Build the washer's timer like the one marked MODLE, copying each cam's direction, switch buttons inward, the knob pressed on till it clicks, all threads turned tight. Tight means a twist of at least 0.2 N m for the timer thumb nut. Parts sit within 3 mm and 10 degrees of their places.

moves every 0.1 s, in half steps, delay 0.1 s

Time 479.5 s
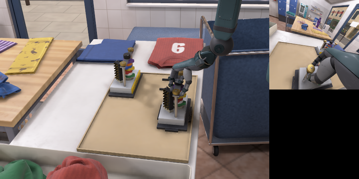C531 R531663509476595482430497572019t514523624i515570625m506544571e582528493

R491498489552422469500m500500502
R493498488556418474500m500500501
R499500487560418483500
R501502487559424490500
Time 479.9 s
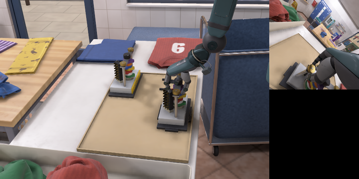C531 R530662509499599513403496522019t514523624i515571625m506543574e583527490

R501502491540450496500
hold
hold
hold
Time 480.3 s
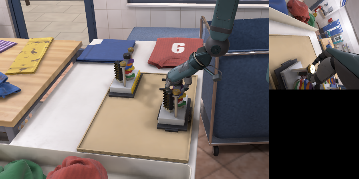C531 R530663508494593535400497492019t514523624i515571625m506543574e582527488

R500500496500500500500t501511500i501489500
R500500494500498500500
R500500496t501511500i501489500
Rt501506498i500494498
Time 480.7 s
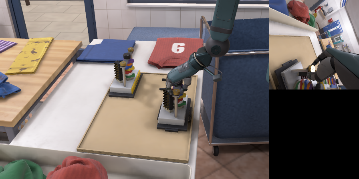C531 R530663507494593535400497491011t514528625i516564626m506543574e581527488

R498500501494508500500t503522491i503478490m500500498
R499500503487514499500t506537482i507465480m500500497
R499500503485516500500t507540480i508463479
R499498503485518500500t508542479i508462479m500500497
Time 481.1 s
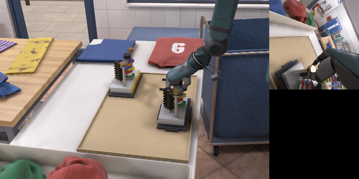C531 R530663507497595530400497498009t513529624i515562624m506544572e582527488

R500498504486518502500m500500497
R500498504487518501500m500500497
R500498504487516501500m500500497
R500498506487518501500
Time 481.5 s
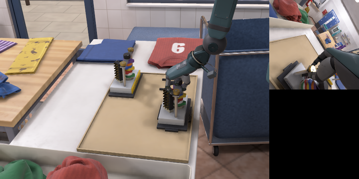C531 R530663507499598521401497510008t510529624i516562624m506544569e582527489

R500498506487518501500t513542478m500500497
R500498506488518503500
R501498508488518503500m500500497
R501498508488518503500
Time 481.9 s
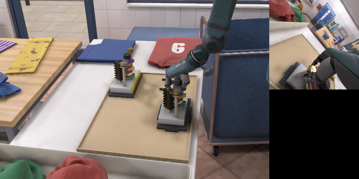C531 R530663507499599512403497523008t509529623i517561625m506544565e583527489

hold
Rt516542479i507463480m500501498
hold
hold
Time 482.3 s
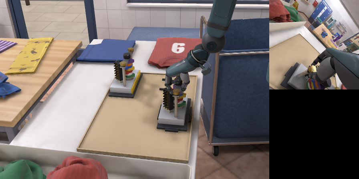C531 R530663507499600508404497529009t510529624i517562625m506544563e583527489

R503500507494510502500
R505500511489518505500t505538480i507466481
R505500511487520505500t504537481i507466482
R505500511489518505500
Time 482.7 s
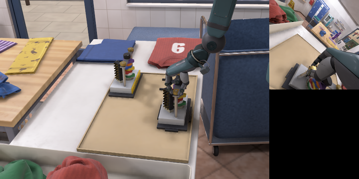C531 R530663507497600503407496536006t519532624i516561625m506545562e583527490

R505500511493512503500t503536482i506467482
hold
hold
R504498509494510502500
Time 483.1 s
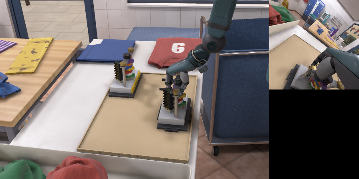C531 R530663507495600499409496542006t519532624i517561625m506545562e583527490

R503500507489516505500
R503500507487520505500
R503500507488520507500
R503500507488518507500
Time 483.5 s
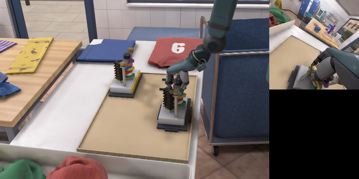C531 R530663507492599492414497551006t517532624i517561625m506545562e583527490

R503500507490518507500
R503500507493512505500
Rt500533483i505467481
Rt497517491i505474485
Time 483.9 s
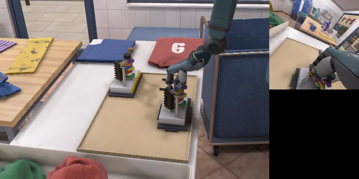C531 R528663508486598487420496560000t524550617i518552622m506545562e582528491

Rt496515492i505474486
hold
Rt495513494i505477488
R511494500t494508497i503483492
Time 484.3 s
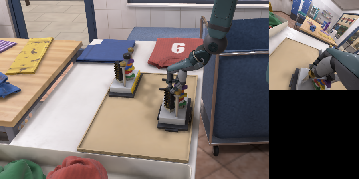C531 R528663508486598487420496560000t525550618i517550622m506545562e582528491

R513480499t493504499i502487494
R511470500t493500501i502490496
R511466500t491485506i499506502m500499512
R511474500
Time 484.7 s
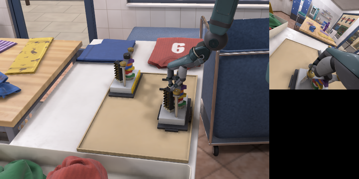C531 R529659508486598487420497560000t525550619i517552624m506545562e585525490

hold
R498498501t495494502m500500502
R497500499m500500501
hold
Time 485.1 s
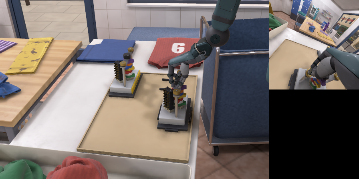C531 R530656508486598487420497560000t516536624i516558626m506543574e589523489

R499500498506492498500t499489500i499510500
R499498498516480496500t500487500i499513500
R498498496527464493500
R498496496538448488500i500506500
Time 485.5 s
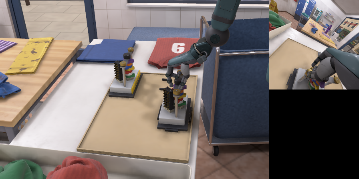C531 R530656508489599493414494551014t515527625i515567626m506543574e589523488

R500498494546440485500
R499498492547440487500
R501498491541446489500
R502498495533460490500
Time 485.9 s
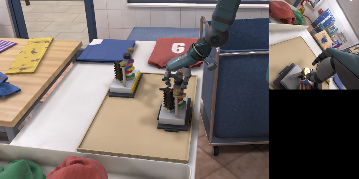C531 R530655508496597523401493510019t515523625i515571626m506543574e589522486

R501500497522474495500
R501502497512486497500
hold
hold
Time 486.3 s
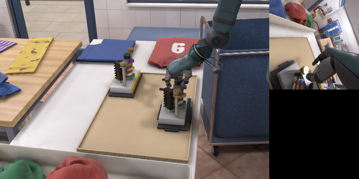C531 R530655508494593535400497492019t515523625i515571626m506543574e589522485

R500498500500500500500
hold
hold
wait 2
R500504500
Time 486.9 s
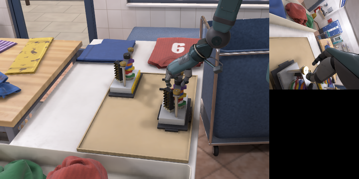C531 R530655508494593535400497492019t515523625i515571626m506543574e589522485

R500518500
R501530502
R502534504
R502530504
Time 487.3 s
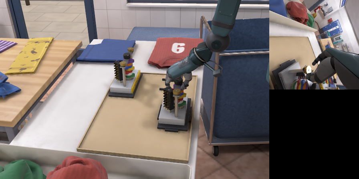C531 R530659508494593535400497492019t515523625i515571626m506543574e586524487

R501518502
R500508500
hold
hold
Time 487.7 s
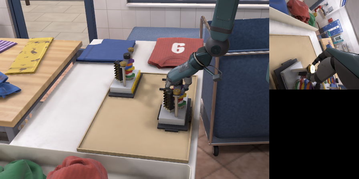C531 R530663508495593535400497492019t515523625i515571626m506543574e581527488

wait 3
R501500497t500513500i500488500
R502498495
Rt500505500i500494500
R500500500498502501500t501513496i502489496m500500499
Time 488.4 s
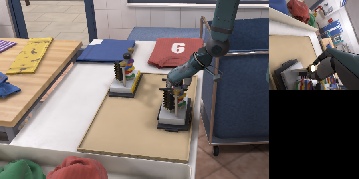C531 R531663508494593535400497492010t515529626i515565627m506543574e581527488

R498500501494508500500t504528488i505475488m500500497
R499498503488512498500t505535484i506468484
R499498503487516499500t505539480i506465481m500500497
R498498501485518500500t506540479i506463479m500500497
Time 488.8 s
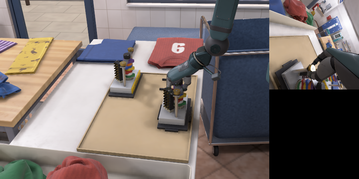C531 R531663508497595530400497498008t515530624i517563625m506543572e582527488

R499496503486518502500t507541479m500500497
R500496504487516501500m500500497
R500496504487516501500t509541478m500500497
R500496504487518501500
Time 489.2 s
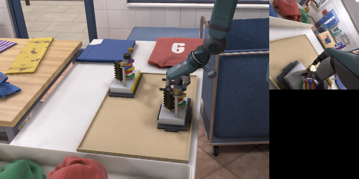C531 R530663508499598521401497511008t511530624i516562625m507544568e582527489

R500496506486518504500t511541478m500500497
R500496506488518503500
R500496506488518503500t513541478m500500497
R501496508488518503500
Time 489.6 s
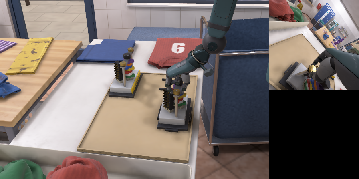C531 R530663508499599512403497523008t509530624i516562625m507544565e583527489

hold
Rt515542478i506465480m500501499
R500496506500502500500
hold
R502496506498502501500t517542478i506465481
R503496507494510502500
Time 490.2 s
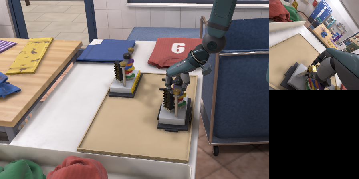C531 R530663508499600507405497530008t509530623i517562624m507545563e583527490

R502496510491516504500
R505496511489520505500
R505498511489520505500
R505498511493514503500t518542477
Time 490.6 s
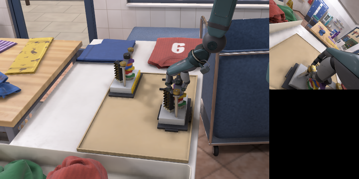C531 R530663508497600502408496538008t509530624i517562625m507545563e583527490

hold
hold
hold
Rt510523492i502481493
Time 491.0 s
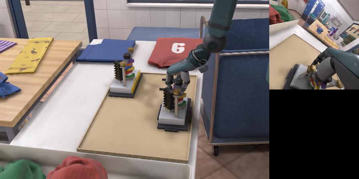C531 R530663508496600499410496543008t511530624i517562625m507545563e583527491

Rt499500500i500499500
Rt500498500i500502500
Rt500496500i500504500
Rt501489499i499511500m500499503
Rt503483500i498518500m500500506
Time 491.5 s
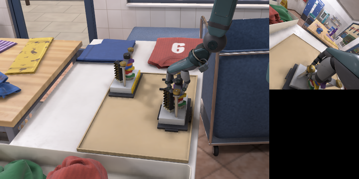C531 R531663509495600499410496543013t511527624i517565625m507545563e583527491

Rt503488500i498513500m500498507
R499500498t503495501i499505500m500499507
Rm500500505
Rm500501504
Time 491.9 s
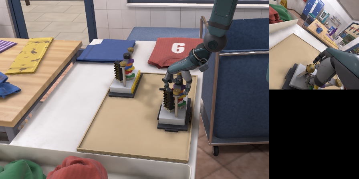C531 R531663509495600499410496544033t514513624i515580625m507543570e584527491

Rt501501500
hold
R503486503
R507464506500502500500
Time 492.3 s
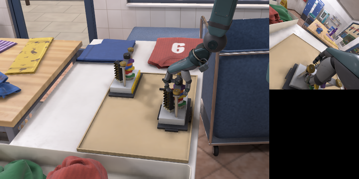C531 R531663509495600499410496543032t515514625i516579625m507544574e584527491

R522446517499506498500
R548436532497514493500
R564432549493518483500
R572432558488520471500
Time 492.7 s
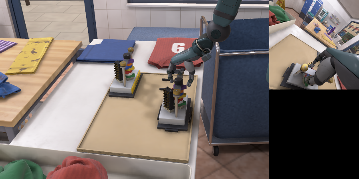C531 R536653513497600498412499548032t515515624i516579625m507544574e595520488

R573434560483520466500
R572436558483520470500
R563446551487520479500
R550462542493516490500
